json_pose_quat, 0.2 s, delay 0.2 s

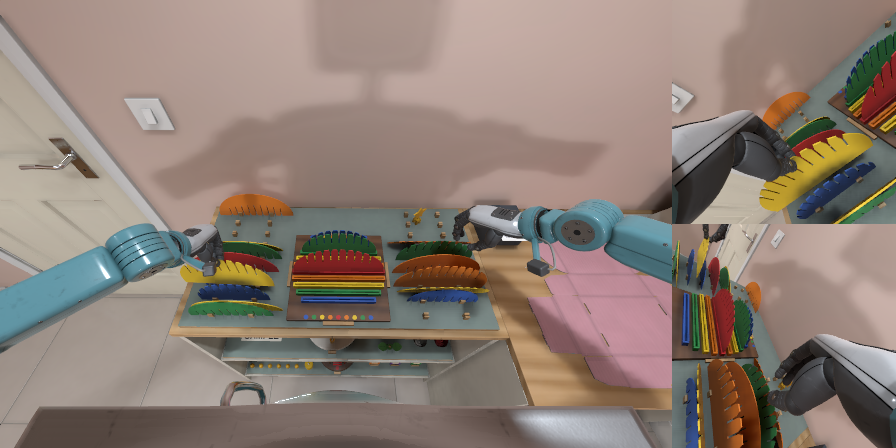R 449 -297 216, 11 9 -99, 77 63 14, 20, tips 15 30 124, 21 65 126, 4 64 125. L 418 274 184, -1 -1 -100, -100 0 1, 0, tips 15 -41 124, 21 -53 126, 4 -54 125. Base. Head 0 52. Camera 100 0 726, 62 0 -79, 0 -100 0
{"right": {"position": [0.449, -0.297, 0.216], "rotation": [0.033, 0.428, 0.901, 0.063], "gripper": 0.020, "thumb": [0.015, 0.030, 0.124], "index": [0.021, 0.065, 0.126], "middle": [0.004, 0.064, 0.125]}, "left": {"position": [0.418, 0.274, 0.184], "rotation": [0.006, 0.706, -0.708, 0.000], "gripper": 0.000, "thumb": [0.015, -0.041, 0.124], "index": [0.021, -0.053, 0.126], "middle": [0.004, -0.054, 0.125]}, "base": [0.000, 0.000, 0.000], "head": [-0.001, 0.908]}

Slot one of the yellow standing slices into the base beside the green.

{"right": {"thumb": [0.015, 0.029, 0.124]}, "left": {"position": [0.435, 0.223, 0.248], "rotation": [-0.002, 0.709, -0.705, -0.001], "thumb": [0.016, -0.052, 0.120], "index": [0.020, -0.045, 0.123], "middle": [0.004, -0.052, 0.124]}, "head": [-0.003, 0.907]}
